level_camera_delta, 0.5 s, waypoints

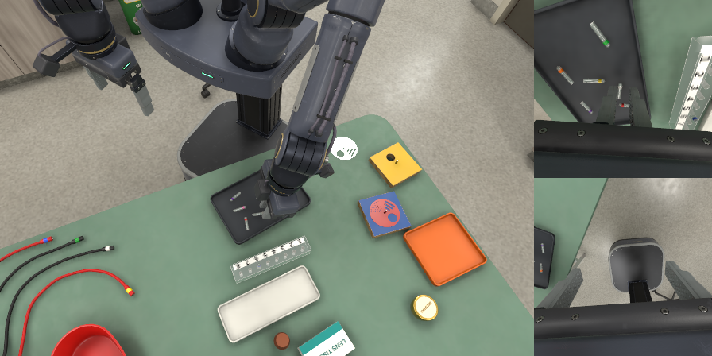R -271 531 460, 0 100 0, -84 0 54, 110. L 7 715 300, -24 97 -5, 22 0 -98, 15. Camera 753, 1 88 47, 100 -1 0

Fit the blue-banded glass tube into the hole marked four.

R500500500500500500500 L492460402486500564505
